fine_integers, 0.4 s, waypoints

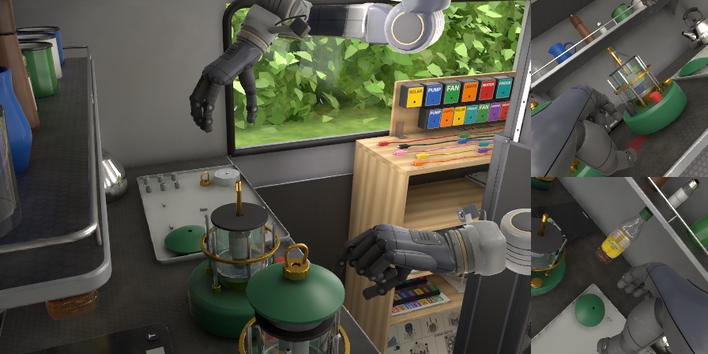R 506 -229 258, 2 -3 -100, 99 10 2, 78, tips 15 0 124, 21 93 125, 4 93 125, -12 94 122, -27 92 108. L 458 88 88, 52 -37 -77, -63 44 -64, 29, tips 15 -16 124, 15 -77 125, 6 -44 74, -10 -40 66, -21 -39 59. Base. Camera 858 524 503, -45 -80 -40, -87 50 0
50649,-22885,25784,20853,23021,-175,7809,1519,11,12436,2078,9290,12519,400,9348,12519,-1223,9382,12199,-2727,9162,10828,45840,8795,8772,-12380,23874,-8690,2888,1483,-1649,12447,1504,-7722,12523,636,-4352,7389,-991,-4045,6597,-2098,-3923,5945,0,0,0

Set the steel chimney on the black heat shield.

46740,-32486,21695,25479,17973,-219,7759,1512,74,12463,2081,9235,12535,393,9414,12521,-1226,9362,12200,-2811,9490,10672,45845,8796,8801,-12377,23869,-8691,2816,1458,-1670,12445,1502,-7729,12521,634,-4352,7284,-996,-4045,6584,-2065,-3928,5951,11,-48,3
